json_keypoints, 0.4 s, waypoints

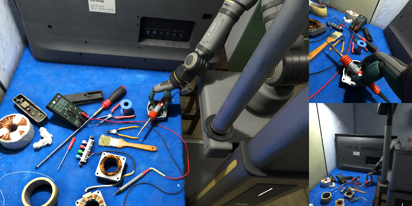R 88 323 44, -39 -2 -92, 30 94 -15, 25, tips 11 21 104, 16 59 105, 2 58 106. Camera -411 410 813, 55 -7 -83, 2 -99 10
{"arm": {"points": [134.5, 326.3, 154.3, 81.0, 302.3, 47.2, 94.6, 344.7, 40.4], "thumb": [11.5, 20.6, 104.3], "index": [16.1, 58.9, 104.9], "middle": [2.3, 57.6, 105.5]}}

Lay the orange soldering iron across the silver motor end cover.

{"arm": {"points": [130.2, 330.4, 184.1, 80.3, 300.8, 75.8, 96.8, 351.0, 67.6], "thumb": [12.6, 14.9, 104.3], "index": [18.0, 63.7, 105.0], "middle": [3.4, 63.7, 105.0]}}
